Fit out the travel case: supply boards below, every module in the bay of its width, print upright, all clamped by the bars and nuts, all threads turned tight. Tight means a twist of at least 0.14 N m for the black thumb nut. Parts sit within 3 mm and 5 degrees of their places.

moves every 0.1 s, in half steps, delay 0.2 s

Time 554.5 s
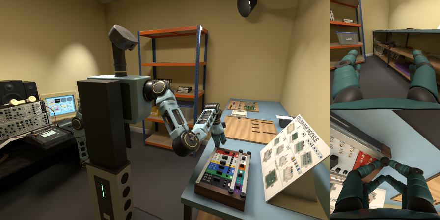C516 R578621475525597495523500597014t518485630i519515631m481507627r481494627e521591418 L400670543586490551551496414112t519566631i519434631m481434631r481566631e357600517

R488498489500636500500e566462504
R487498489500638500500e565456502
R485498492500638500500e564448498
R484498494500630500500e555448497
R489498497500592500500e537462498
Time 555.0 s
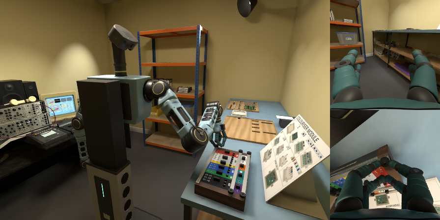C516 R575621472509597476594500533014t518485630i519515631m481507627r481494628e533584420 L400670543586490551551496414112t519566631i519434631m481434631r481566631e357600517

R494498500500550500500e518482499
Rt501507498i500489496m500499500r500501499
Ri500490497m500500501r500499500
Ri500489496m500499499r500501499
Rt500509497i500488496m500497499r500503499
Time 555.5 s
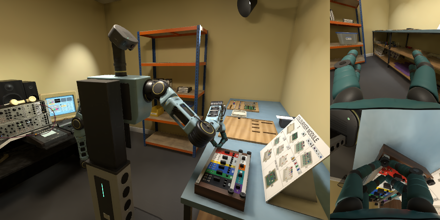C516 R574621472501597474600500503015t518484631i519515631m481507628r481493628e538579420 L399670543586490551551496414112t519566631i519434631m481434631r481566631e357600517

Rt500504498i500494498m500498499r500502499
R498500501t500499500i500500499m500501500r500500501e503492497
R498502501500498500500t500498500i500502500m500503500r500497500e507484494
R500502500500494500500t500497500i500503500m500504500r500496500e510478491
R502502499500482500500e515468485
R504500501500466500500e519452480
R502498501500462500500m500505502r500495502e519450480
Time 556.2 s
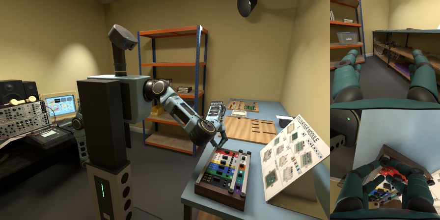C516 R574621472501597474600500505020t518482631i519518631m481510628r481490628e539576418 L400670543586490551551496414112t519566631i519434631m481434631r481566631e357600517

Rm500507502r500493502
Ri500501500m500507502r500493502
Rm500505502r500495502
hold
Rm500502501r500498501
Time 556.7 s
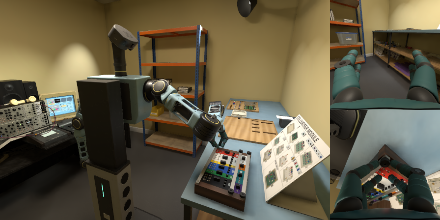C516 R575621472506597475597500523022t518481631i519519631m481518630r481482630e542570416 L400670543586490551551496414112t519566631i519434631m481434631r481566631e357600517

Rt501504500i500496500m500496500r500504500
Rm500496500r500504500
Rt500504500i500496500m500496500r500504500
Rt500499500i500501500m500496500r500504500
Rt500501500i500499500m500498500r500502500
Rt500508497i500487495m500489496r500511496
Rt500517493i500475488m500478489r500522489
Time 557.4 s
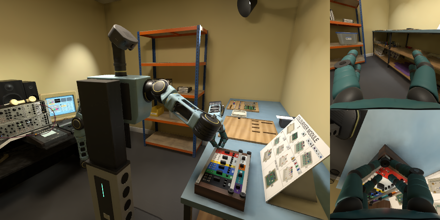C516 R575621472506597475597500523019t519483631i519518631m481513631r481487631e542570416 L399670543586490551551496414112t519566631i519434631m481434631r481566631e357600517

Rt500522489i500468482m500472483r500528483
Rm500478486r500522486
R498498501501506502500t500521490i500468482e506488498
R498500499501516502500e510480497
R496500499502528501500
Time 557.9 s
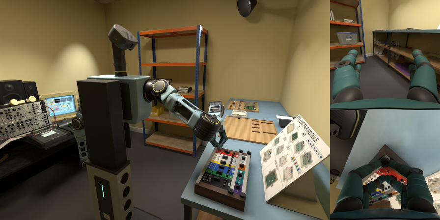C516 R575622472505597475598500521013t519485630i519515630m481505627r481495627e542569416 L399670543586490551551496414112t519566631i519434631m481434631r481566631e357600517

R496498499500538500500e511486501
R494498500500544500500e513482502
R494498500500546500500
R494498500500548500500
R494498500500548500500e505496503
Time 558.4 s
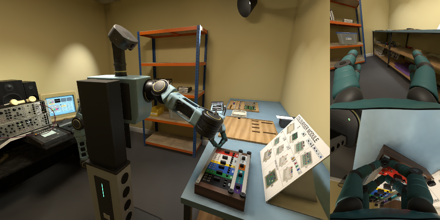C516 R574622472499597474600500496013t518485630i519515630m481505627r481495627e544566416 L400670543586490551551496414112t519566631i519434631m481434631r481566631e357600517

R494498502500548500500e509488502
R494498502500548500500
R494498502500548500500
R494498502500548500500e500498500
R494498502500548500500e504488499
